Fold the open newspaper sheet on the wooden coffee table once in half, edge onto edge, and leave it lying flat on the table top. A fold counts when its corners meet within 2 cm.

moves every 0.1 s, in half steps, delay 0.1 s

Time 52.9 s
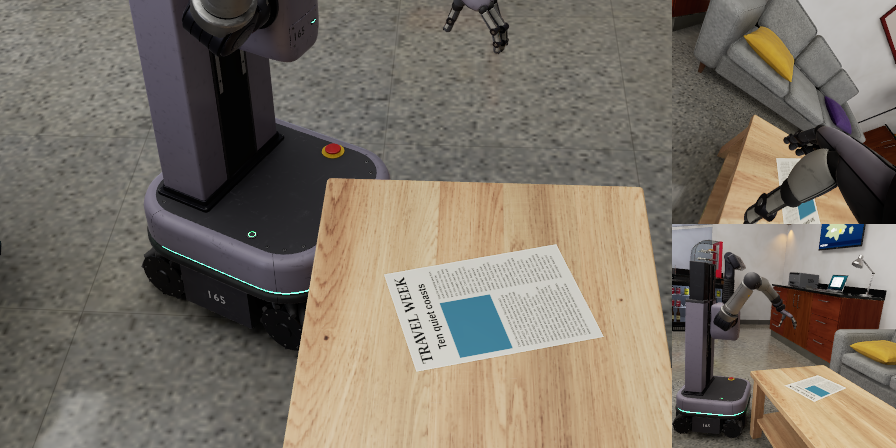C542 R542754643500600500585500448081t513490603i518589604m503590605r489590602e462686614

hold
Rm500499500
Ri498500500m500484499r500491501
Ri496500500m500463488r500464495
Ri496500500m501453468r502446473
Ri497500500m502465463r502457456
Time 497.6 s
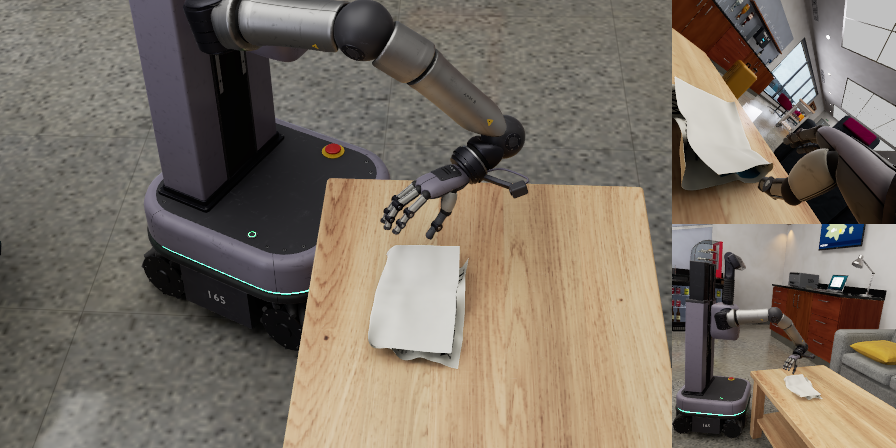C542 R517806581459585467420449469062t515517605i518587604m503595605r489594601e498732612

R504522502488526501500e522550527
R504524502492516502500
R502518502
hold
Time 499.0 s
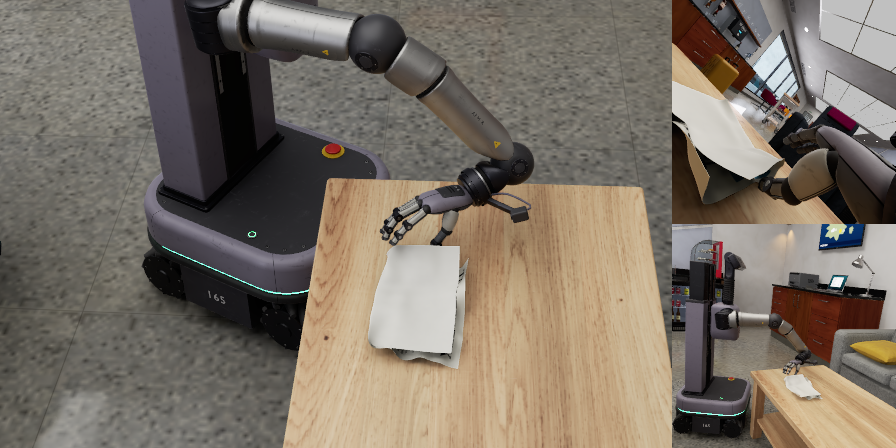C542 R515811576453581464420444479062t515517605i518587604m503595605r489594601e501741616

R497512484e506518506
R499516490e504518508
R498516496e504520502
R498514498
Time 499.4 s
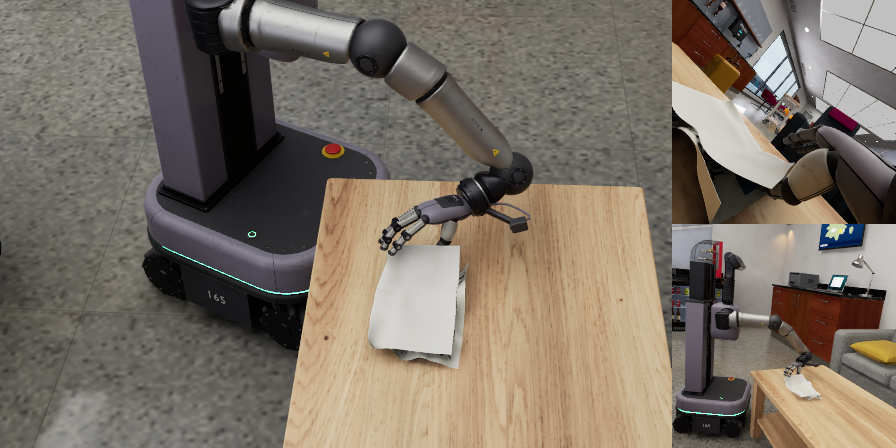C542 R515813573453581464420444479062t515517605i518587604m503595605r489594601e502744617

R500512500
R500508500
R500506502
hold
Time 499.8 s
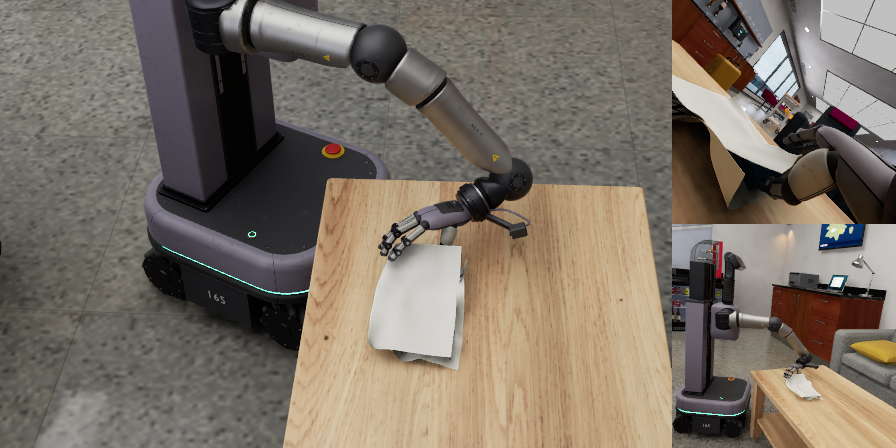C542 R515815573453581464420444479062t515517605i518587604m503595605r489594601e502745617

hold
Rt500498500
hold
Rt500498500
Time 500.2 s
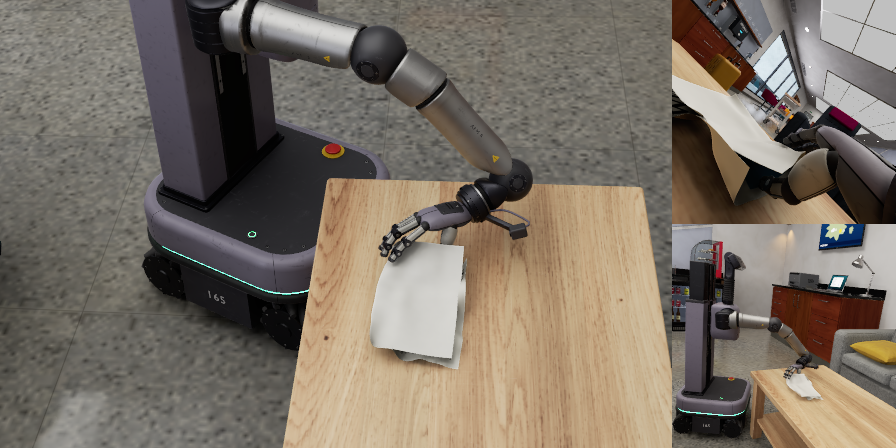C542 R515816573454581464420445479061t516518604i518587604m503595605r489594601e502746617

Rt501499500
hold
Rt501500500i500495501m500494501r500497501
Rt500499500
Rt499499500i500495501m500494501r500497501
Ri500495501m500494501r500498500
Ri500495501r500498500
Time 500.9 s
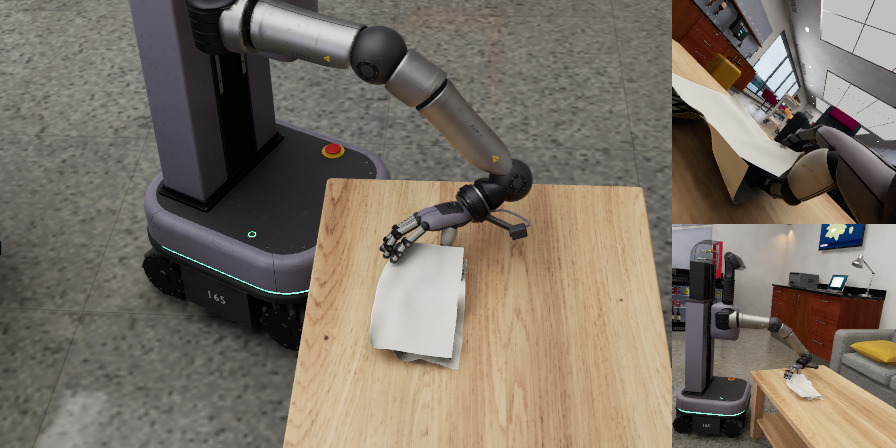C542 R515816573454581464420444479055t516518604i518582605m503589606r489591602e502746617

Ri500495500m500496500r500498500
Ri500497500
Ri500497500
Ri500497500m500498499
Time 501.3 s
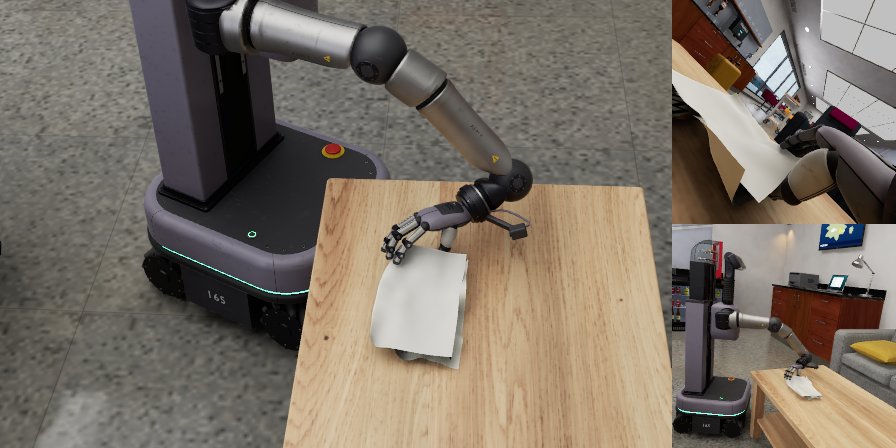C542 R515816573454581464420444479050t516518604i518577606m503584606r490589602e502746617

hold
Ri500498500
Ri500498500
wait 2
Rr500499500
Ri500495500m500495500r500495501
Rr499495501
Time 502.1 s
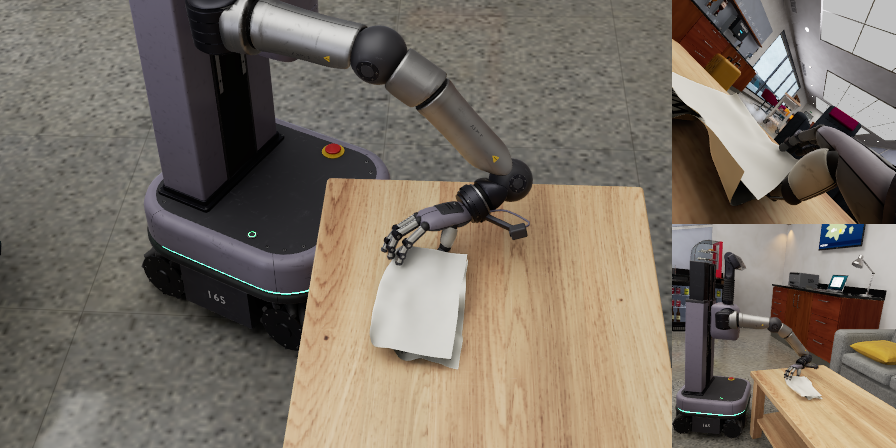C542 R515816573454581464420444479047t516518604i517572606m503582605r490588602e502746617

Ri500495500m500495500r499495501
Ri500495500m500495500r500495501
Ri500495500r500495501
Ri500496500m500496500
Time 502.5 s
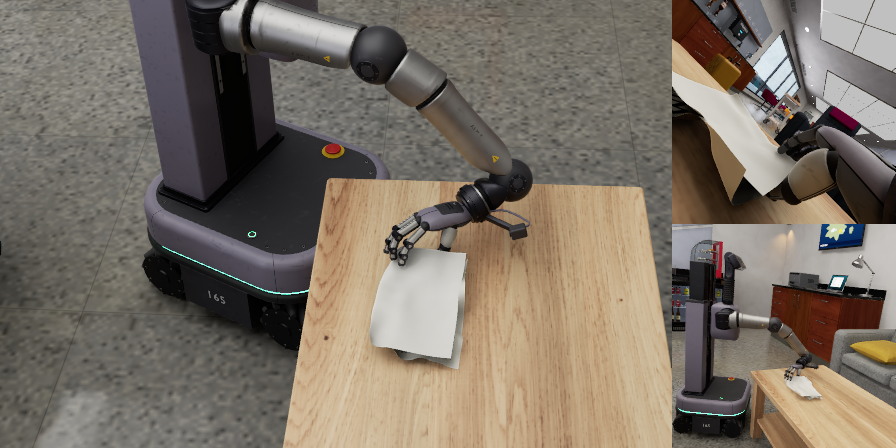C542 R515816573454581464420444479040t516518604i517566606m504576605r489582603e502746617

Rm500496500
Rm500496500r500499500
hold
hold
